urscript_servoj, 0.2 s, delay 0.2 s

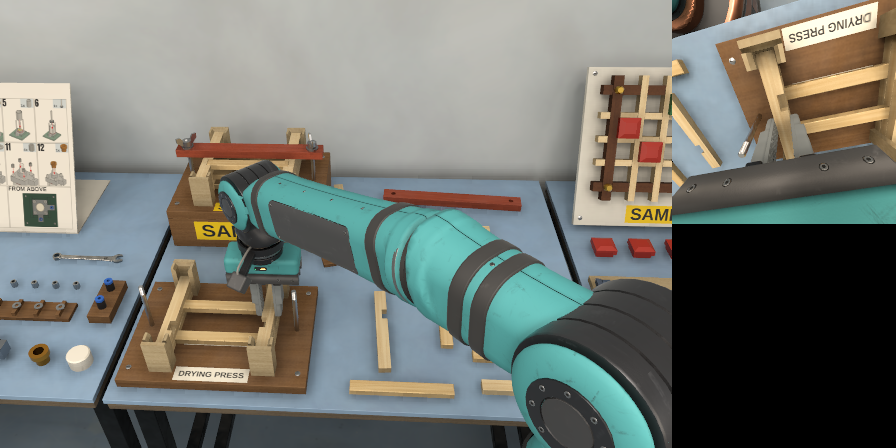R joints -32 -5 114 0 70 40, 506 284 71, 0 0 -100, 14 99 0, 19. Camera -200 213 802, 78 -5 -63, -8 -100 -2
servoj([-0.5670, -0.0871, 1.9980, 0.0012, 1.2283, 0.7056])
rq_move(211)

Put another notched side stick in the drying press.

servoj([-0.5671, -0.0812, 2.0203, 0.0011, 1.1986, 0.7058])
rq_move(229)
